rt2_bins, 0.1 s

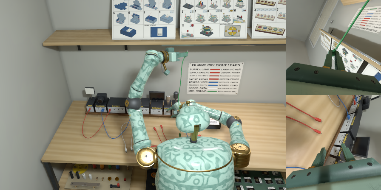R 655 60 129, 49 59 -64, 41 49 77, 50. L 489 11 674, 46 -88 -14, 82 48 -31, 10. Base. Camera -747 218 1262, 82 2 -57, 0 -100 -4

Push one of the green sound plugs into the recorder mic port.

0 127 130 130 136 149 118 140 143 141 135 120 128 137 255 128 128 128
